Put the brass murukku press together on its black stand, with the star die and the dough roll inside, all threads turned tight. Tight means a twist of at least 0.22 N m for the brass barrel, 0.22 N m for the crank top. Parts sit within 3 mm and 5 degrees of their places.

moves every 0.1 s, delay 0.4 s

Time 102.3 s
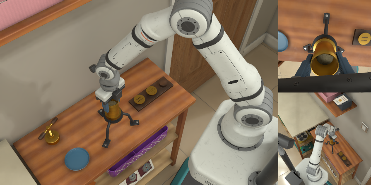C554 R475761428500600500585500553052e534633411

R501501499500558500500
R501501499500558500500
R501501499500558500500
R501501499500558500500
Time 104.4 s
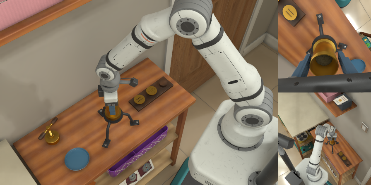C554 R475762428500600500527500404061e534633411

R500500500500443500500
R500500500500443500500
R500499500500443500500
R500499500500443500500
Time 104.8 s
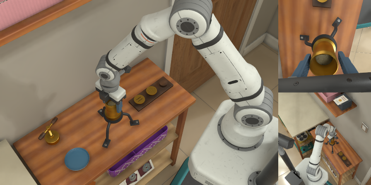C554 R475762428500600500589500455061e534633411

R500500500500443500500
R500500500500442500500
R501500500500442500500
R501500500500443500500
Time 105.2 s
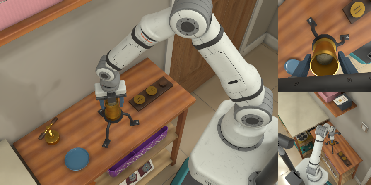C554 R475762428500600500589500545061e534633411

R500500500501443500500
R500500500501443500500
R500499500500443500500
R500499500500443499500
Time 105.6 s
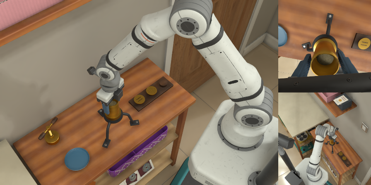C554 R475762428499600500535500594061e534633411

R500500500500443500500
R500500500500443500500
R500500500500443500500
R500500500500443500500
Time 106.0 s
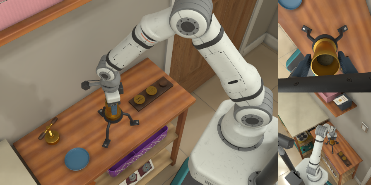C554 R475762428500600500455500589061e534633411

R500500500500443500500
R500499500500443500500
R500499500500443500500
R500500500500443501500
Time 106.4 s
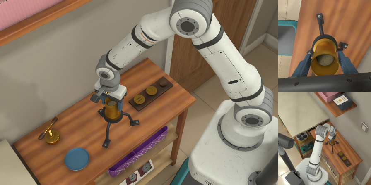C554 R475762428500600500403500526061e534633411

R500500500500443501500
R500500500500455500500
R500500500500477500500
hold
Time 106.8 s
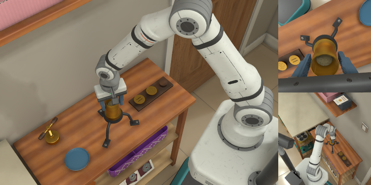C554 R475762428500600500422500437061e534633411

R501499500500500500500
R501499500500500500482
R500500500
hold
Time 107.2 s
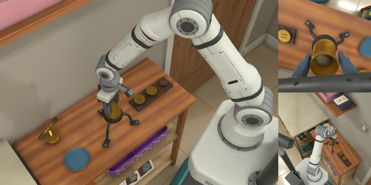C554 R475762428500600500454500411061e534633411

hold
hold
hold
R500500500500513500500
